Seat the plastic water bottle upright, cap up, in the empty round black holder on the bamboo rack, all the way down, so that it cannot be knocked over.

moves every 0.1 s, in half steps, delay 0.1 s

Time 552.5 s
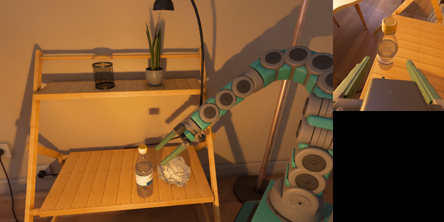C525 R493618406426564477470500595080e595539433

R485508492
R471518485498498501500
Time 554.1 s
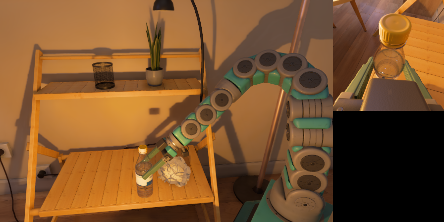C525 R477630400426563476470501595060e572545432

hold
hold
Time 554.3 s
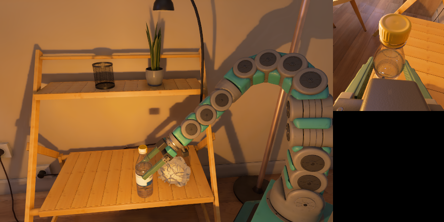C525 R477630399426564476470500595060e571545431

hold
R497480504
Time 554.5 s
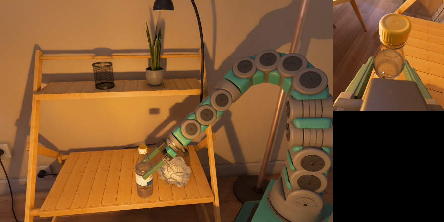C525 R477630399426564476470500595060e571545431

R494460507500502500500
R487434515501508502500
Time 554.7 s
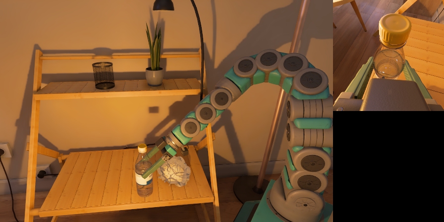C525 R477628400427564476470501595060e572544431

R479416521501512502500
R471408527499516503500
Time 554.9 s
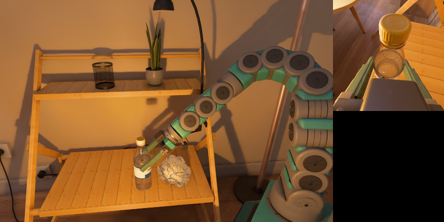C525 R475620402426564479473500596060e574540429

R469408528499518503500
R464402532501522502500
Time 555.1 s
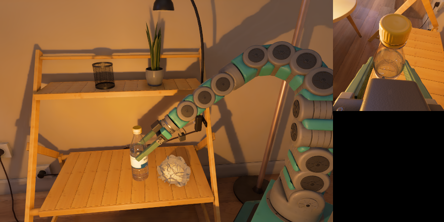C525 R471608406425564485481501598060e575531423

R466406531501524502500
R463406535500526504500
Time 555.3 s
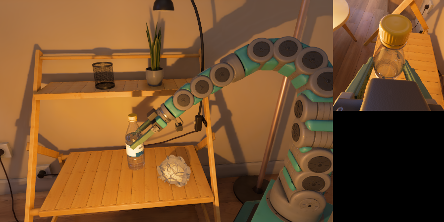C525 R468600408424565490487500599060e575527420

R463410535501526502500
R461406536502526504500
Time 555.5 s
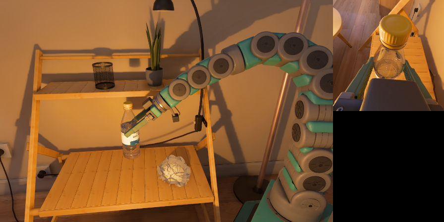C525 R464590412424564497497501600060e574522414

R461408536502526504500
R461408536501526502500
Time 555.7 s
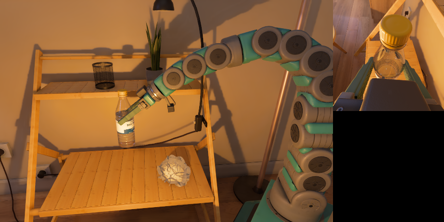C525 R458578417424564507509500600060e570515405

R461408536501526502500
R461410534502524504500
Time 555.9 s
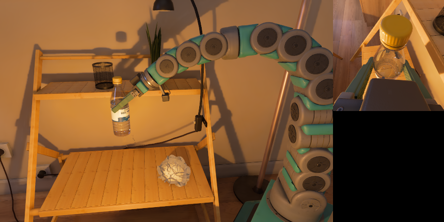C525 R454568420425565514519500598060e566512400

R462410533502522504500
R465408529500520504500
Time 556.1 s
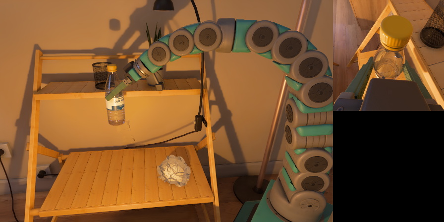C525 R450558424427565520527500596060e561510396

R465416525500516504500
R474430519502510504500
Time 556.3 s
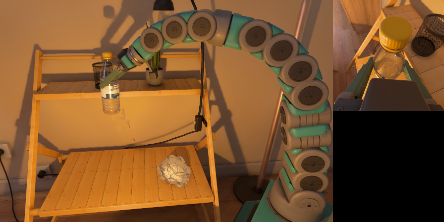C525 R447551426428565524532501595060e558510396

R482450513
R493474508502502504500
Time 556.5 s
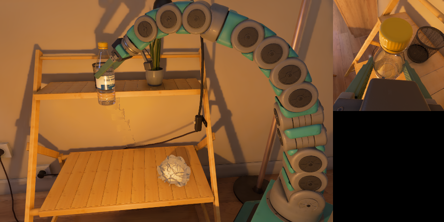C525 R443544428429565526535500594060e552510396

R499486503
hold
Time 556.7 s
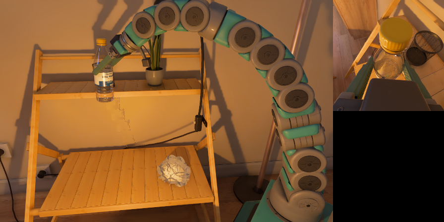C525 R443543428428564527535500594060e552510396

R504494500500500500500
hold
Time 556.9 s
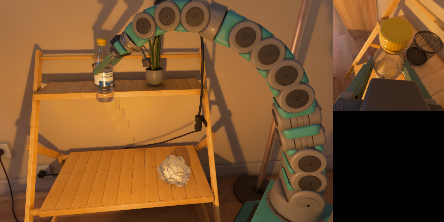C525 R443543428428564527535500594060e552510396

R502488499e499494503
R502476499e499482503
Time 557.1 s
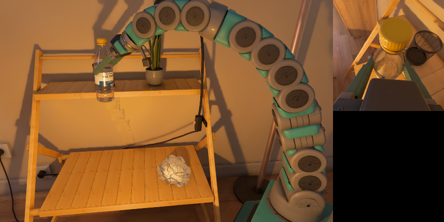C525 R443543428428564527535500594059e552510396

R502464499e497468499
R503456501e497460499
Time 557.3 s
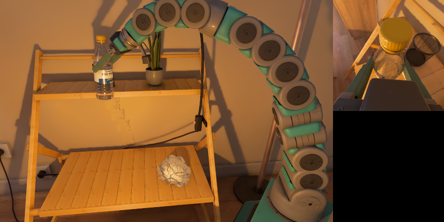C525 R443540428428564527535500594060e552508396

R502446499e497458499
R502446499e497458499
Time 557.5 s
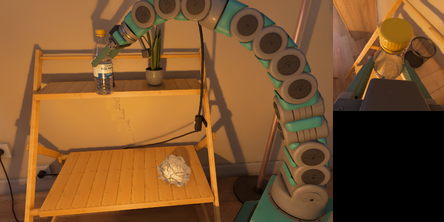C525 R443533428428564527535500594060e552501396

R502452499e497458499
R503458501e499460498
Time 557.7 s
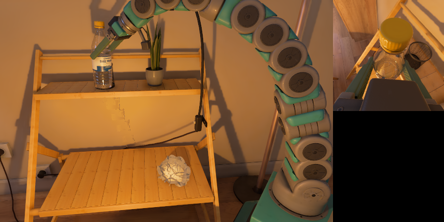C525 R443528428428564527535500594060e552496396

R504458500e499460498
R504456500e500460500
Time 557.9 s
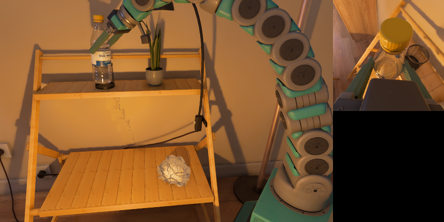C525 R443524428428564527535500594060e552494396

R503456501e498460501
R502456499e497460499
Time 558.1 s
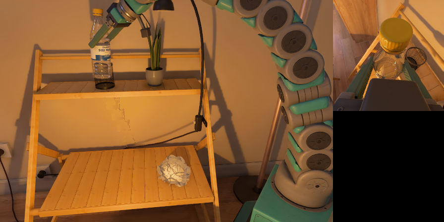C525 R443519428428564527535500594060e552487396

R502454499e497460499
R504454500e499460498
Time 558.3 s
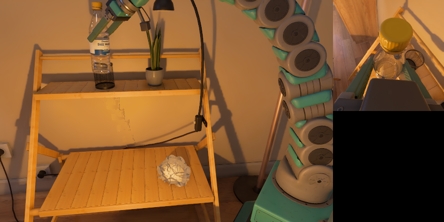C525 R443515428428564527535500594060e552485396

R504458500e499462498
R503464501e500462500
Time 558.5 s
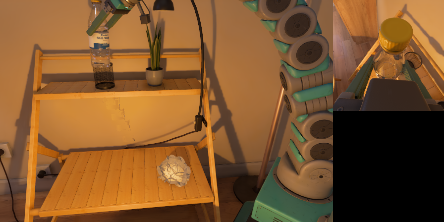C525 R443510428428564527535500594060e552478396

R503472501e500466500
Re499482498
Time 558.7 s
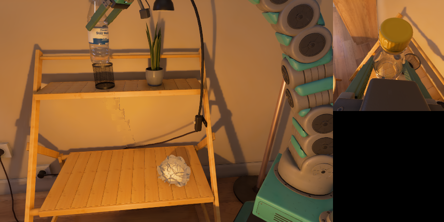C525 R443507428428564527535500594060e552474396

hold
hold
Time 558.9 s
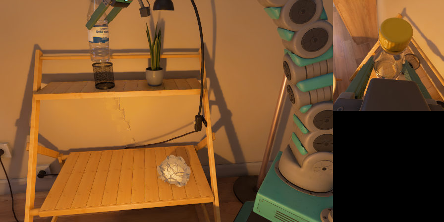C525 R443507428428564527535500594060e552474396

hold
hold
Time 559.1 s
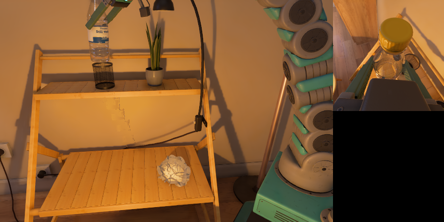C525 R443507428428564527535500594060e552474396

hold
hold
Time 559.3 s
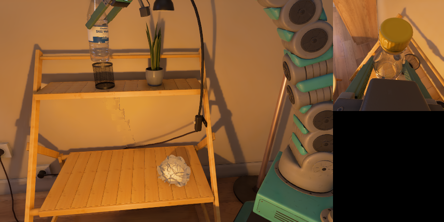C525 R443507428428564527535500594059e552474396

hold
Re500500509
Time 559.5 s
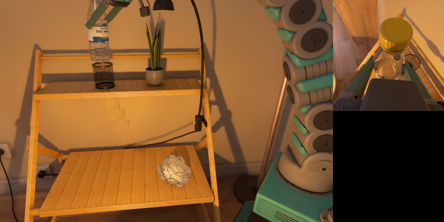C525 R443507428428564527535500594059e552474396

hold
hold
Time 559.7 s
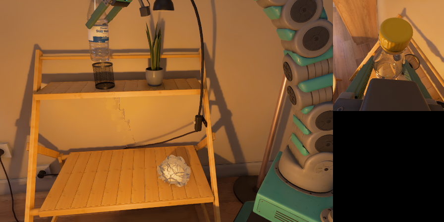C525 R443507428428564527535500594059e553474397

R503494501e500504509
R500496509500504500500
